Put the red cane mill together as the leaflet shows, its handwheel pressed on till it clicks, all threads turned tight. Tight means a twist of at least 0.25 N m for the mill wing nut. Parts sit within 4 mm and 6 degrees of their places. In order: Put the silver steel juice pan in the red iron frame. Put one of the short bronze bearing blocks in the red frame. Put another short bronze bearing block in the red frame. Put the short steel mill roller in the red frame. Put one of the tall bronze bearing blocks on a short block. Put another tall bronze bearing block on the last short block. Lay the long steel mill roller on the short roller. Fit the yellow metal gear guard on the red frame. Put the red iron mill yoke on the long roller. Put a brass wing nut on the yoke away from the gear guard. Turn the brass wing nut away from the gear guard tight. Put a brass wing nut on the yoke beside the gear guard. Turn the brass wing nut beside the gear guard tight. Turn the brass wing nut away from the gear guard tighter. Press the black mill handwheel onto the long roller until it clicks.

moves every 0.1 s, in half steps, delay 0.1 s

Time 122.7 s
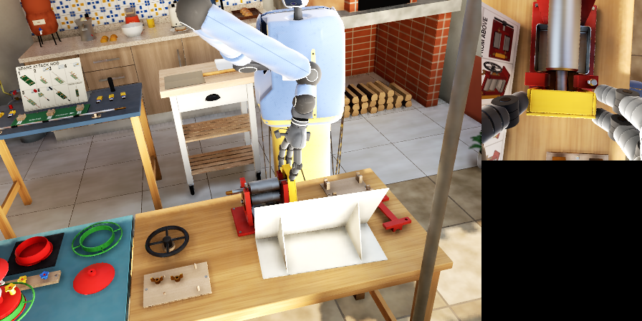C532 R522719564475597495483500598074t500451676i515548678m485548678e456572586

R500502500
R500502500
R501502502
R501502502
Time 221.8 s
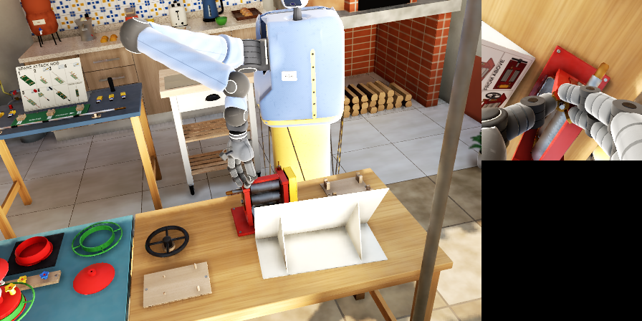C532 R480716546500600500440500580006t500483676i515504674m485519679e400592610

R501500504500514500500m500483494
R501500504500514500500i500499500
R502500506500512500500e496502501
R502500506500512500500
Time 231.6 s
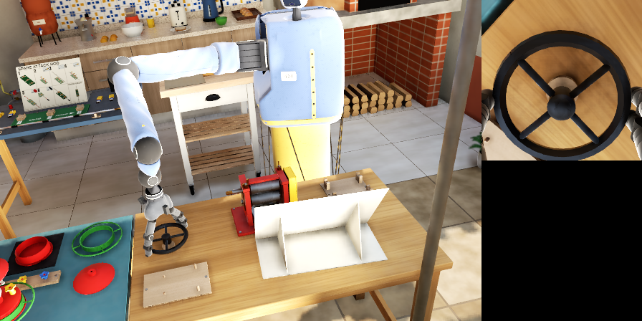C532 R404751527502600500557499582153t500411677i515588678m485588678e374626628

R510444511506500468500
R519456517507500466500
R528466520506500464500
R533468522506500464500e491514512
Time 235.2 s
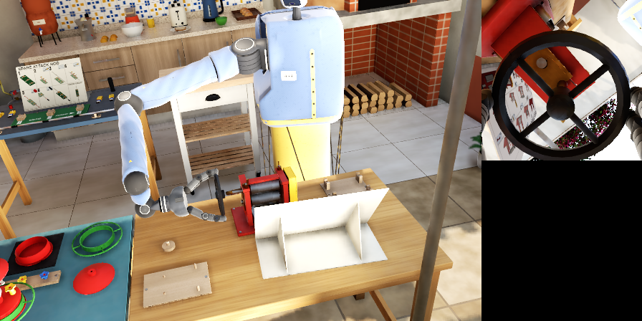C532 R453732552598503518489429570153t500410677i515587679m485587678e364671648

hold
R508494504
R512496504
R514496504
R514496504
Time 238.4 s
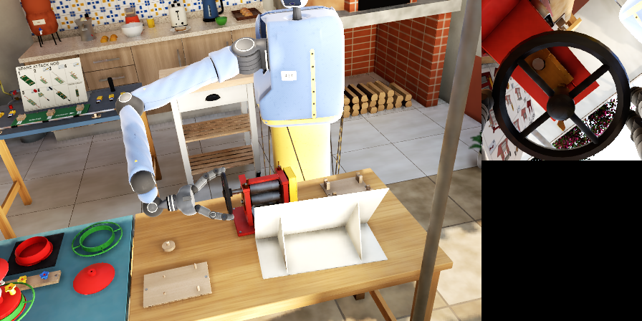C532 R460732553598502519488429570153t500410677i515587679m485587678e364673649

R487498498t500499500i500501500m500501500
R469498496t500497500i500502499m500502500
R449498493t500496499i500503498m500503499
R437496490t500492496i500508495m500508496
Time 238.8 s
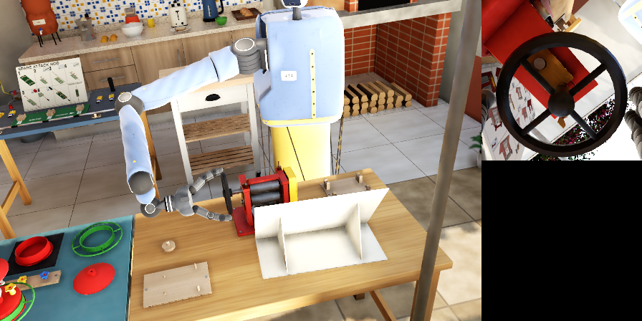C532 R456732552598502519488429570153t500408676i515589678m485590678e364670647

R433496490i500507497
R437496490
R453496493t500499499i500502499
R467496497m500501500
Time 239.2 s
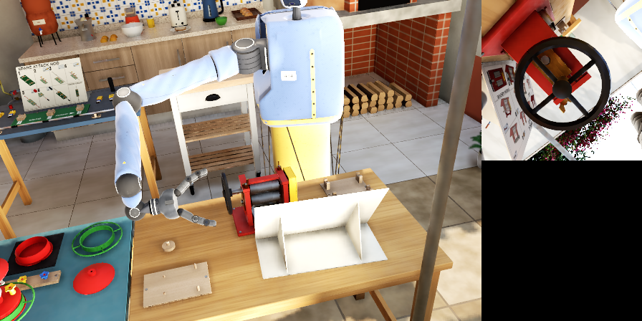C532 R442732549598502518488429570153t500401673i515597675m485597674e365663643

R483496500
Ri500501500
Ri500501500
hold
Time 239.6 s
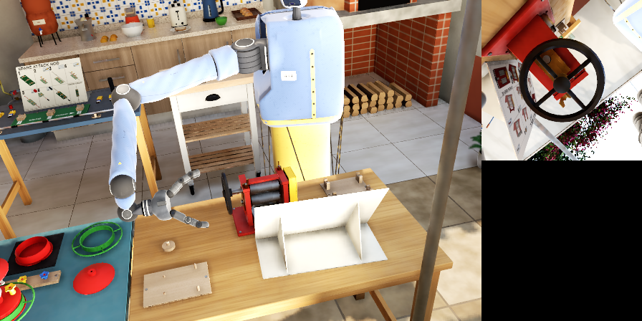C532 R438732549598502519488429570153t500401672i515597674m485598674e365661642

hold
hold
hold
hold
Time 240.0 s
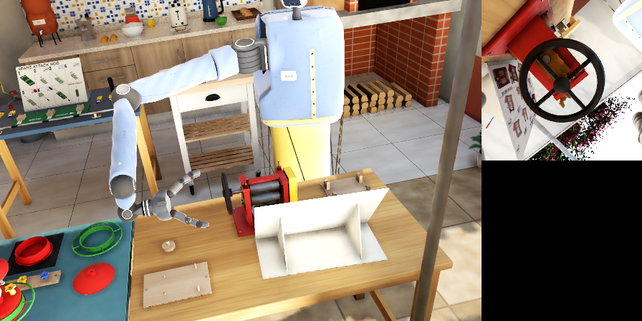C532 R438732549598502519488429570153t500401672i515598674m485598674e365660641

hold
hold
hold
hold
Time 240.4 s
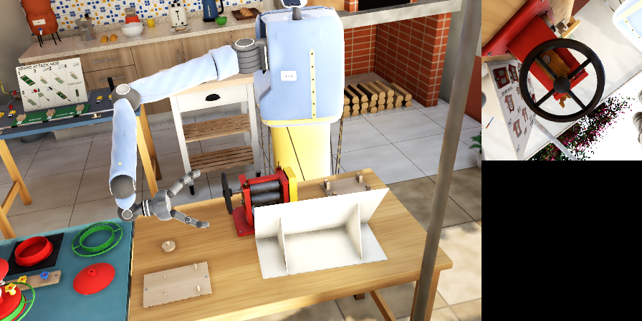C532 R438732549598502519488429570153t500401672i515598674m485598674e365660641

done
